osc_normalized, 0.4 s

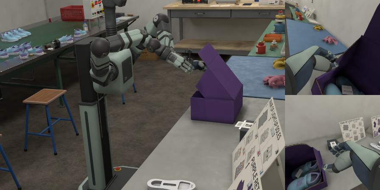R 532 -195 298, 50 57 -65, 70 -71 -7, 47, tips 12 10 104, 17 69 106, 4 70 105, -11 70 102. L 590 102 194, 85 -37 -37, -35 -93 11, 0, tips 13 -33 104, 20 -44 105, 6 -44 105, -8 -36 47. Base. Camera 959 -2018 843, -33 88 -34, 94 33 -6

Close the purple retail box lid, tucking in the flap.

[0.186, 0.045, 0.316, -0.259, 0.031, 0.328, -0.18, 0.000, 0.000, 0.000, 0.000, 0.000, 0.000, 0.000, 0.000, 0.000, 0.000, 0.000, 0.000, 0.000, 0.000, 0.000, 0.000, 0.000, 0.000, 1.00, 0.000, 0.000, 0.000, 0.000, 0.000, 0.000, 0.000, 0.000, 0.000, 0.000, 0.000, 0.000, 0.000, 0.000, 0.000]
